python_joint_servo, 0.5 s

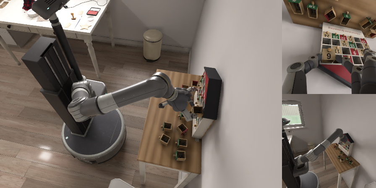R joints 62 54 105 71 -86 84 -106, 763 -106 270, 65 18 -74, -23 97 4, 41, tips 0 -34 176, 30 110 169, 0 30 178, -30 109 169. Torso joints 463. Base. Camera 627 -616 1050, -14 56 -81, 97 24 -1
arm.servo_j([1.075, 0.943, 1.826, 1.241, -1.493, 1.458, -1.844])
arm.gripper.move(0.041)
arm.move_thumb(0.000, -0.034, 0.176)
arm.move_index(0.030, 0.110, 0.169)
arm.move_middle(0.000, 0.030, 0.178)
arm.move_ring(-0.030, 0.109, 0.169)
torso.move(0.463)
base.move(0.000, 0.000, 0.000)

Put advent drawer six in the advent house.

arm.servo_j([1.006, 0.920, 1.760, 1.189, -1.525, 1.437, -1.765])
arm.gripper.move(0.026)
arm.move_thumb(0.000, -0.031, 0.175)
arm.move_index(0.030, 0.112, 0.167)
arm.move_middle(0.000, 0.025, 0.177)
arm.move_ring(-0.030, 0.112, 0.166)
